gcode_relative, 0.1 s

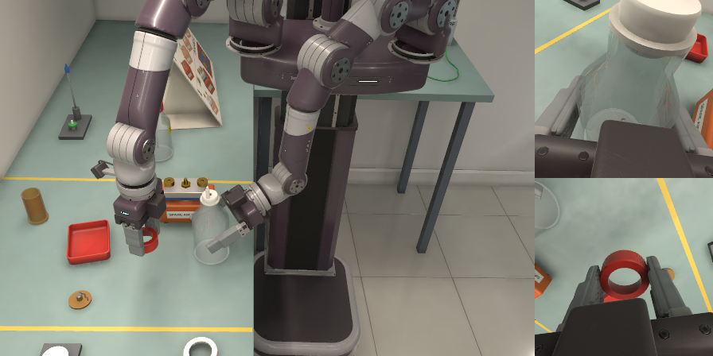R 491 -385 154, 0 -1 -100, 95 -31 0, 51. L 387 -283 71, 43 -82 -38, -88 -47 1, 84. Base. Camera 1201 -173 888, -78 2 -63, -1 100 4

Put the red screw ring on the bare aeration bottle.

T1 G91 G1 X-10.9 Y11.9 Z17.9 A-0.1 B0.0 C3.0 S41.0
T2 G91 G1 X0.0 Y0.0 Z0.0 A0.0 B0.0 C0.0 S73.5
